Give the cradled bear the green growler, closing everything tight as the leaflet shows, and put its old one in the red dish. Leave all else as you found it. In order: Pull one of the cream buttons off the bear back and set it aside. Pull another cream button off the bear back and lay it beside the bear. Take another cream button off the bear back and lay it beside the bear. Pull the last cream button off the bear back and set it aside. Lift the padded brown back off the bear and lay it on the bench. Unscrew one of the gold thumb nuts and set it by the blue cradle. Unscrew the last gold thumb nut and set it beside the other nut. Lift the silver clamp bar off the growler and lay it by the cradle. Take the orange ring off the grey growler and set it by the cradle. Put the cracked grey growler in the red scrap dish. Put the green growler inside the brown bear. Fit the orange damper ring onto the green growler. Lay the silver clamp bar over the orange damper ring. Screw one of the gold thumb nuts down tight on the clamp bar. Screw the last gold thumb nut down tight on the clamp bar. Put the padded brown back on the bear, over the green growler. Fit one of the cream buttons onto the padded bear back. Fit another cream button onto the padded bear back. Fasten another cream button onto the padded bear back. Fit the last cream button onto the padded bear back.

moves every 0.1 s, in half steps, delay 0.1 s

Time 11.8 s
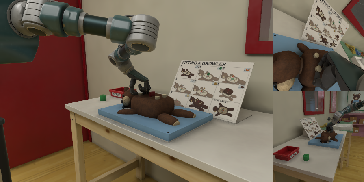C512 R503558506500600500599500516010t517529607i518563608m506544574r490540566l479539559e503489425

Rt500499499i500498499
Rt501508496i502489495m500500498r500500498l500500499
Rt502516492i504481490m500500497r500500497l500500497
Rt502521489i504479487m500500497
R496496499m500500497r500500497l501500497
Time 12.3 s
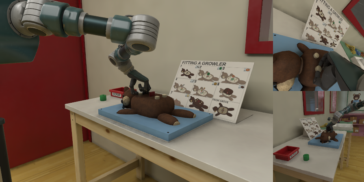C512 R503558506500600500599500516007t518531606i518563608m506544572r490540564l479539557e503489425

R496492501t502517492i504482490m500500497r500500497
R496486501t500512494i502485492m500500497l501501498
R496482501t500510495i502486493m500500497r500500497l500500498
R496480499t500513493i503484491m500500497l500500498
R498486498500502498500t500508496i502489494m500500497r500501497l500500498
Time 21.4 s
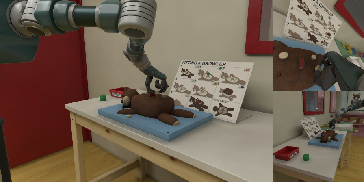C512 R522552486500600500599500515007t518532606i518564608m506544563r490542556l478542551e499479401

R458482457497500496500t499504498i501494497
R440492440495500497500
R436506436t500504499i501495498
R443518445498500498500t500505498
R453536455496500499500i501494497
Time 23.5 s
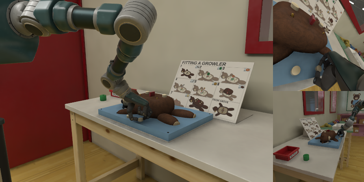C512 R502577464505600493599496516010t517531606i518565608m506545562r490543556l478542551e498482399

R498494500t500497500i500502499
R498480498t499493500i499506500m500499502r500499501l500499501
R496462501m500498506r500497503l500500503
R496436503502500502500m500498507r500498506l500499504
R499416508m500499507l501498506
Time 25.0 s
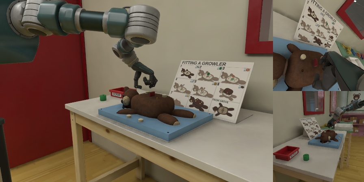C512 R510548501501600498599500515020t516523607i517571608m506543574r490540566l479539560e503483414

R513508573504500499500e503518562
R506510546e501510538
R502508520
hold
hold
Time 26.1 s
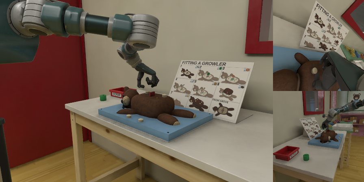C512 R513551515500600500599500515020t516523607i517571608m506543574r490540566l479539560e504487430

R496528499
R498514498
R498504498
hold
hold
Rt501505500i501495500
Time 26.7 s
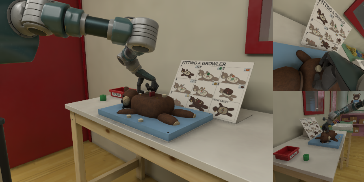C512 R512558515500600500599500515020t516523607i517571608m506543574r490540566l479539560e504490431

hold
Ri501495500
Ri500495500
Rt500501500i500495500
Rt500502500i500498500
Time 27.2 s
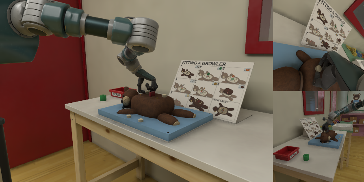C512 R513558515500600500599500515011t517528607i518565608m506543574r490540566l479539560e504490431

Rt500503500i500501500
Rt500504500
Rt501502498i501495498
Rt501510495i502486494m500500497r500501498l500500498
Rt502518490i504480488r500500497
Rt502520489i504479487m500500497r500500497l501500497
R496496499t503521489i505479487m500500497r500500497
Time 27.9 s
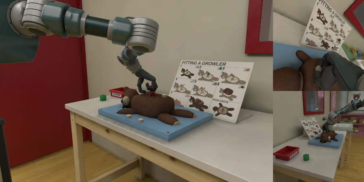C512 R513558515500600500599500515007t517531606i518563608m506543572r490540564l479539558e504490431

R496492501i504478487m500500497r500500497l501501497
R496486501i504478486m500500497r500500497
R496482501m500500497r500500497l500500498
R496480501m500500497r500501497l500500498
R498484498
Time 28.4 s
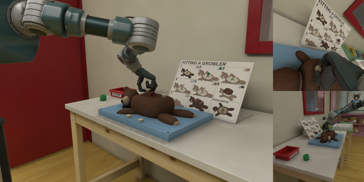C512 R512556515500600500599500515006t519532606i518563609m506543567r490540560l479540555e504489430

R498486498m500500497r500501498l500501498
R498484498
R498486500
Rt501520488i505478485m500501499r499501499l500501499
hold
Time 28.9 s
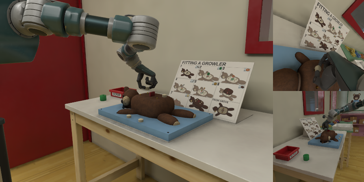C512 R512552515500600500599500515006t519532606i518563609m506543564r490541557l479541552e504488430

R496498499
hold
R495492493t500517491i504481488m500501500r500501499
R491484481t499514493i503483490
R482482458t499512494i503485491
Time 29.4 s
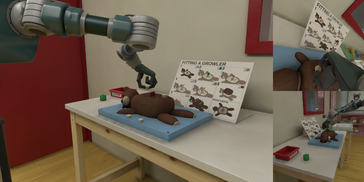C512 R512552515500600500599500515007t519532606i518563609m506545563r490542556l478542551e504488429

R469486426498500498500t499511495i499486492
R458494402t502510495i496488492
R454498390496500499500i501488493
R455502394t501509496i502489493
R458510402
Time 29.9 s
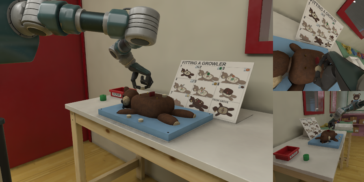C512 R505549495502600499599499515007t517531606i518562608m506545563r490543556l478542551e502484413

R465522417498500500500t500508497i502489494
R470538434496500501500
R477558451i502490494
R483576462498500498500
R487584474498500498500
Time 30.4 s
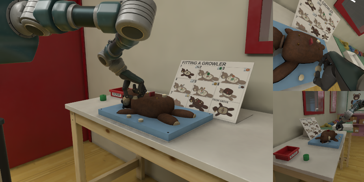C512 R497557475502600496599499515008t517531606i518562608m506545563r490543556l478542551e498480399

R492582487e507524525
R497566496
R500542500
R496524499
hold
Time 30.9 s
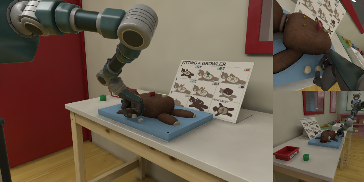C512 R496576471502600495599498516008t517531606i518562608m506545563r490543556l478542551e499486404

hold
hold
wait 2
R500500500
hold
hold
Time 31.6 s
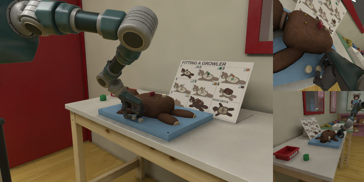C512 R496577471502600495599498515008t517531606i518562608m506545563r490543556l478542551e500487405

R498498498
Rt501508497
Rt500506498i501492496
R498498500t500502499i500497499
R498496500t500499500i500501500
Ri500501500
Rt500498500i500502500
Rt500497500
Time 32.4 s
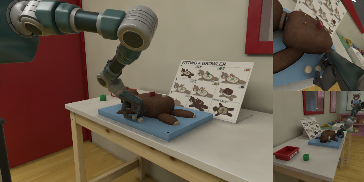C512 R496577471502600495599498516010t517530607i517564609m506545563r490543556l478542551e499486404

R496494501t499494501i499506499m500499502r500499501l500499501
R496480501t499493500i499507499m500499505r500497503l500499504
R498464498t499496499i499505499m500498507r500498506l500499503
R500444498t500498499i500502500m500499507l501499505
R502426502502500500500m500500506r500500503l501499504
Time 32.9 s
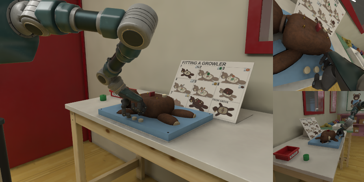C512 R496573472502600495599498515020t517522606i517571608m506544568r490540559l478540554e499485403

R510416508r500500502l501499504
R521418515502500502500r500500502
R530432521m500500501r500500502
R537448526r500500502l500500501
R551466534r500500502
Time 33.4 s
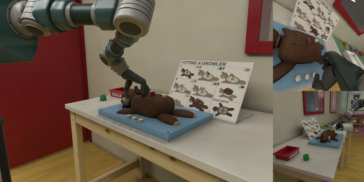C512 R500554474501600497599499515021t517522606i517572608m506544574r490540564l479539559e497477396

R562478542502500500500
R576488549
R585494554504500501500
R585500556
R578502551
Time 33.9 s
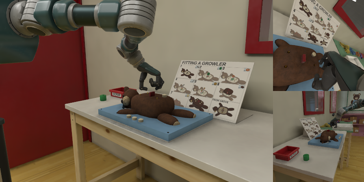C512 R518548486500600498599500515021t517522606i517572608m506543574r490540566l478539560e499479401

R555506537502500500500e510508535
R532510521e506502521
R511508506
hold
hold
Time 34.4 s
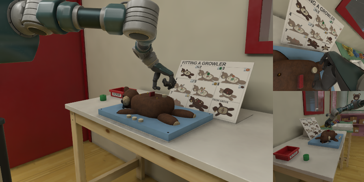C512 R531550494499600500599501515021t517522606i517572608m506543574r490540566l478539560e502481408

hold
hold
hold
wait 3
R498518500
R498534500
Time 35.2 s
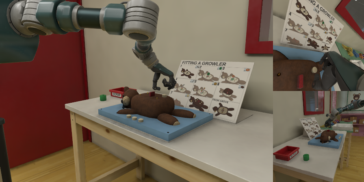C512 R531550494500600500599500515021t517522606i517572608m506543574r490540566l478539560e501481408

R498538500
R498528500
R498516500
hold
hold
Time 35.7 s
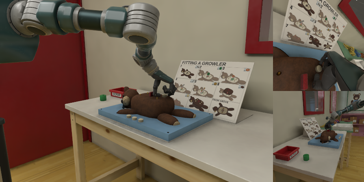C512 R532558494500600500599500515021t517522606i517572608m506543574r490540566l478539560e502483410

hold
hold
hold
R498496498
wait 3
Rt500505500i500495500
hold
Ri501495500
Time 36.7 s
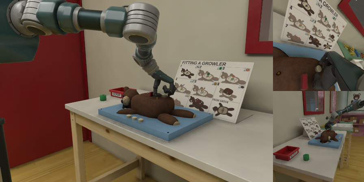C512 R532558494500600500599500515017t517524606i517569608m506543574r490540566l478539560e502483410

Ri501495500
Rt501501500i501495500
Rt500502500i500495500
Rt501503500i500500499
Rt500504500i500501499
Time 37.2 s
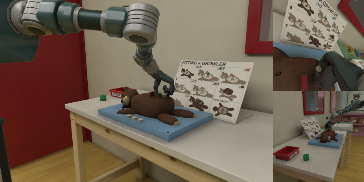C512 R532558494500600500599500515010t517528606i518563608m506543574r490540566l478539560e502483410

hold
Rt500506497i501490496m500500499r500500499l501500499
Rt501514493i503482491m500500497r500500497l501500497
Rt503520489i505478487
R496496501m500500497r500500497l501500497
R496492501t502519490i504479488m500500497r500500497l501500497
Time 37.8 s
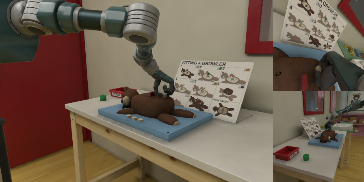C512 R532558494500600500599500515007t517531606i518563607m507544572r490540563l479539557e502483410

R496486501t502519489m500500497
R496482501t502520488i505478486m500500497r500500497l500500498
R496480501i504478485m500500497r500501497l500500498
R496484501t501520488m500500497l500500498
R500484498t500516491i504481488m500500497r500501498l500501498
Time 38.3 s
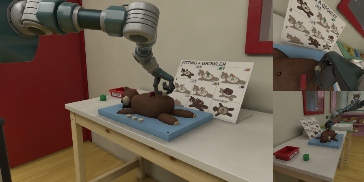C512 R532555494500600500599500515006t519532606i518563609m507544567r490540559l479539554e502482409

R500484498t499512494i503485491m500500497r500501498l500501498
R498486498t499508496i502489494m500500497
Rm500501498r499501499l500501499
Rr499501499
hold
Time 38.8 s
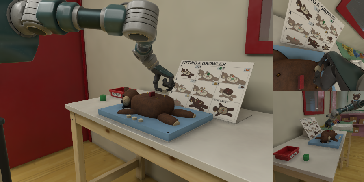C512 R532552494500600500599500515007t518531606i518562609m507544562r490541556l478541551e502481409

hold
R490488490t499506497i502491495r500501500l500501500
R482480477t499505497i502492495
R467482449t499504498i501492496r500501500
R450490424498500500500i501493496
R441496407t499503498
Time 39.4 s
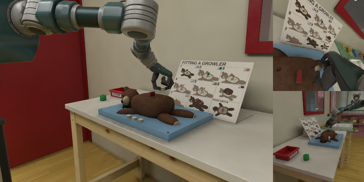C512 R528549489500600500599500515007t518531606i518563608m507545562r490543556l478542551e500479403

R438500405498500500500t499504498
R442508413498500500500t500505498i502492496e465468431
R451518428t500506497i502491495e468478445
R461532442498500500500t500504498i501492496
R469548453t500502498i501495497
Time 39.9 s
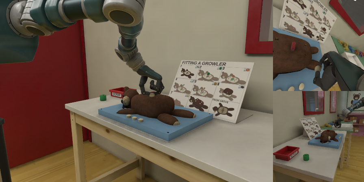C512 R514551466501600499599500515008t517531606i518563608m507545562r490543556l478542551e491471385

R476570466496500501500m500501501
R481582475t499502499
R489582486m500500501
R495572495
R496552499t500503498
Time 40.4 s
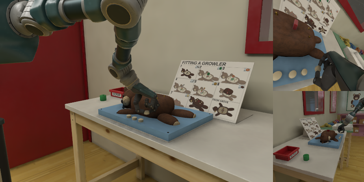C512 R509569458500600496599500515008t517531606i518563608m507545563r490543556l478542551e492473387

R496534499
R498514500i500495498
R498504500t500502499
Rr500500501
hold
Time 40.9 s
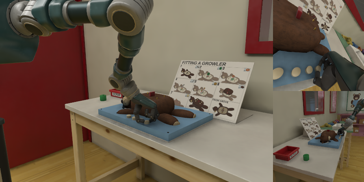C512 R509577458500600496599500515008t518531606i518563608m507545563r490543556l478542551e495476391

Ri501496498
Rt500501500i500499500r500500499
R498496498t500499500i500501500r500500499
hold
R498496500t500498500i500502500
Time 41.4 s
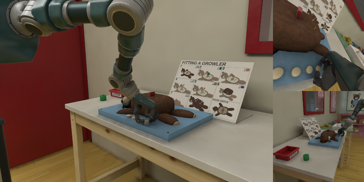C512 R509577458500600496599500515009t518530607i518563608m507545563r490543556l478542551e495476391

Rt500497500i500503500
R498494500t499494500i499506500m500500502r500499501l500499501
R498480500t499490500i499510499m500499505r500497503
R498460500t498491500i499509499m500500506r500498506l501498505
R496432503502498500500m500500506r500499504l501499503
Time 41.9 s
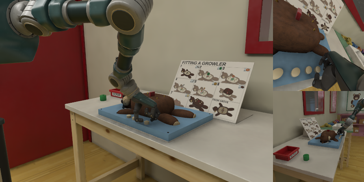C512 R509575458500600496599500515019t517523607i517570608m507544566r490541557l478541551e494475390

R497412507504496501500t500498500m500500505r500500503l501499506
R502408520504488501500m500499504r500500502
R506416535504478499500r500500502l500499504
R509436551502474500500r500500502
R511454563502472500500m500500501r500500502
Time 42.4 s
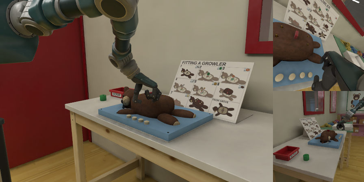C512 R510555462500600499597500524027t516517607i516576607m507543573r490540563l478539559e489468381

R515472585500466502500r500500502
R520482602500462500500r500500502l501500500
R522490614500460500500
R522494614502462500500
R517494596502468500500
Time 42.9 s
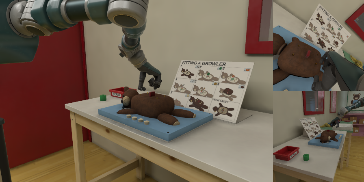C512 R515547485500600499585500552027t516517607i516576607m507543574r490540566l479539559e495474391

R512494569502476500500
R504496536502486500500
hold
R498498498500500498500
hold
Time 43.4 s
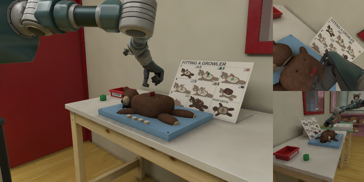C512 R518546501500600500574500567027t516517607i516576607m507543574r490540566l479539559e499479401

hold
hold
hold
R496500499
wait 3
R498524498
R497548496
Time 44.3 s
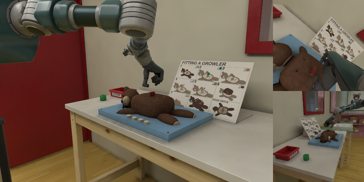C512 R518546500500600500574500567027t516517607i516576607m507543574r490540566l479539559e499479401

R497552496e504506509
R496536499e503500508
R498516500
R496506499
hold
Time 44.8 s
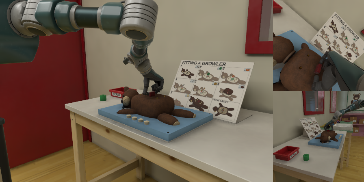C512 R518556500500600500574500567027t516517607i516576607m507543574r490540566l479539559e500480404

hold
Rt500503499i500497500
Rt500505500i500495501
Ri500495500
Ri501495500
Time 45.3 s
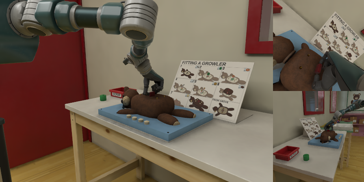C512 R518556500500600500574500567022t516521606i517573608m507543574r490540566l479539559e500480404

Rt501502500i501495500
Ri500500499
Rt500498500i500499500
Rt499500499i500496499m500500498r500500499l500500499
R498494498t500503499i501493499m500500497r500500497l500500497
R498480498i501494498m500500497l501500497
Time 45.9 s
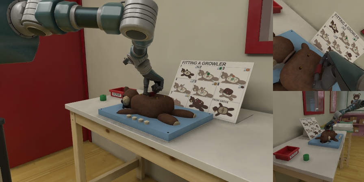C512 R518556500500600500574500567018t517523606i517568608m507544573r490540565l479539559e500480404

R496462499t500504499i501494498m500500497r500500497
R496450499i501494498m500500497r500500497l501501497
R496450501m500500497
R498452500m500500497r500500497l500500498
R502450500m500500497r500500497l500500498
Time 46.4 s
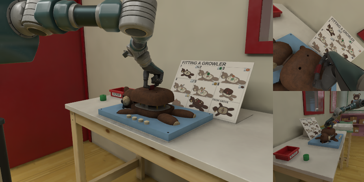C512 R518547500500600500574500567016t517525606i517567608m507544568r490540561l479540554e499478402

R510450488m500500497l500500498
R522450474
R545462447m500501497r500501498l500501499
R568478425
R580492413500500502500
